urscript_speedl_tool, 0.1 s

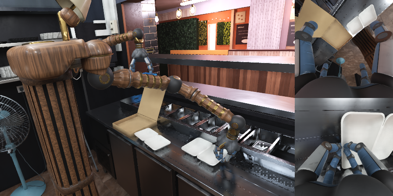R 395 760 967, -17 96 21, 12 -19 97, 6, tips 0 -14 178, 12 1 179, 1 12 179, -12 -1 179. L -69 264 1465, 0 100 0, 65 0 -76, 195, tips 0 110 179, 110 0 179, 0 -110 179, -110 0 179. Camera 791, -3 32 95, 100 9 0

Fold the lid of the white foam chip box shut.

speedl(in_tool([0.001, 0.005, -0.014, 0.00, 0.00, 0.00]), a=5) # right
rq_move(255) # right
set_thumb([0.000, 0.000, 0.000]) # right
set_index([0.021, 0.001, 0.019]) # right
set_middle([0.001, 0.021, 0.019]) # right
set_ring([-0.022, 0.004, 0.019]) # right
speedl(in_tool([0.000, 0.000, 0.000, 0.00, 0.00, 0.00]), a=5) # left
rq_move(0) # left
set_thumb([0.000, 0.000, 0.000]) # left
set_index([0.000, 0.000, 0.000]) # left
set_middle([0.000, 0.000, 0.000]) # left
set_ring([0.000, 0.000, 0.000]) # left
